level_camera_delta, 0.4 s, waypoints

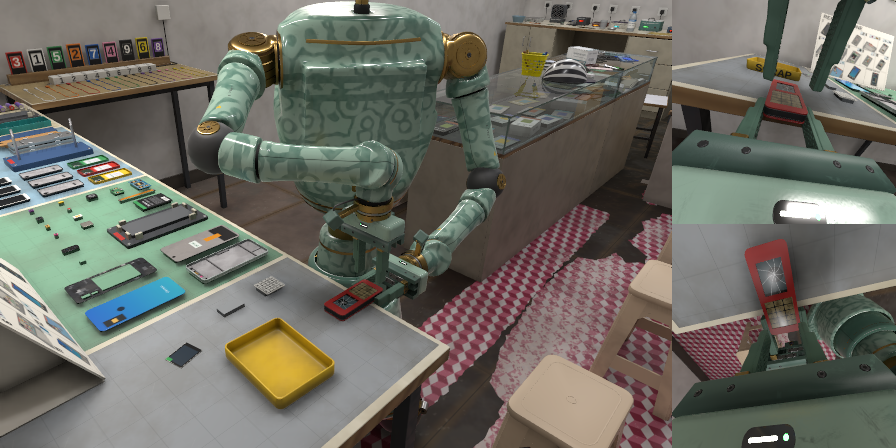R 69 508 763, 0 100 0, -72 0 69, 40. L 67 559 762, -70 -3 -71, -71 -1 70, 50. Base. Camera 559, 0 47 88, 100 -1 0

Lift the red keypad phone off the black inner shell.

R500500500500501500518 L500500500501500499491 B500500500
